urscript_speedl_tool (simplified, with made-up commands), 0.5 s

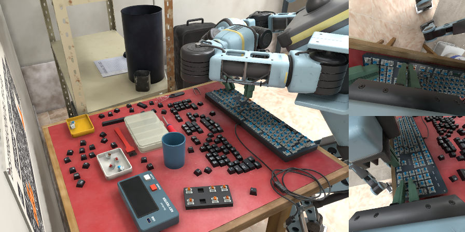R 202 556 1071, 30 68 -67, -89 -5 -45, 10. L 260 557 1011, -9 99 -13, 45 -7 -89, 6. Base. Camera 1346, -1 54 84, 100 2 0

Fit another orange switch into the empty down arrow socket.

right: speedl(in_tool([0.000, 0.000, 0.000, 0.00, 0.00, 0.00]), a=5)
right: rq_move(232)
left: speedl(in_tool([-0.002, 0.004, 0.005, 0.15, 0.17, 0.01]), a=5)
left: rq_move(255)
set_base([0.000, 0.000, 0.000])
